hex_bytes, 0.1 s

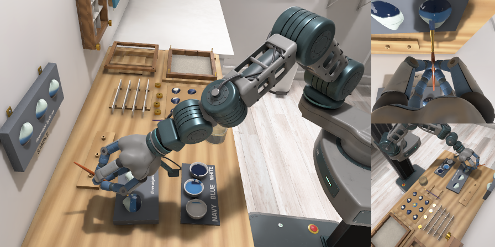R -148 559 447, -74 68 -5, -44 -54 -72, 12, tips 0 -15 157, 15 0 157, 0 17 156, -14 0 157. Base. Camera 670, 5 64 76, 100 -8 0

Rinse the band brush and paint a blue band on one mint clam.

7DC7B781C800800800FFF800800800800800800800800800800800800800800800
